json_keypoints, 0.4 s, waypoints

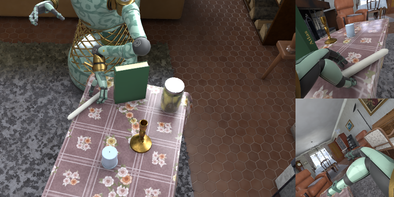R 406 77 719, 42 91 -2, 89 -40 23, 81, tips 13 -10 103, 18 89 104, 3 90 105. L 394 257 380, 56 -7 -82, -26 -96 -9, 43, tips 13 -11 105, 18 -67 105, 3 -67 105. Camera 1057 826 1496, -56 -27 -78, -53 85 9
{"right": {"points": [355.7, -31.8, 721.4, 361.3, 97.5, 707.9, 450.5, 56.8, 730.6], "thumb": [12.6, -10.3, 103.3], "index": [17.8, 89.0, 104.3], "middle": [3.4, 89.6, 105.3]}, "left": {"points": [326.3, 265.4, 478.7, 385.5, 226.2, 377.0, 402.0, 286.9, 382.8], "thumb": [12.7, -11.2, 104.6], "index": [17.8, -66.8, 105.2], "middle": [3.0, -67.2, 105.0]}}

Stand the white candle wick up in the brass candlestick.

{"right": {"points": [355.8, -31.7, 721.1, 361.4, 97.6, 707.7, 450.6, 56.9, 730.5]}, "left": {"points": [390.1, 254.5, 502.1, 402.9, 223.1, 382.7, 416.8, 285.3, 384.9], "thumb": [12.8, -11.3, 104.7], "index": [17.8, -66.6, 105.1], "middle": [3.0, -67.0, 105.0]}}
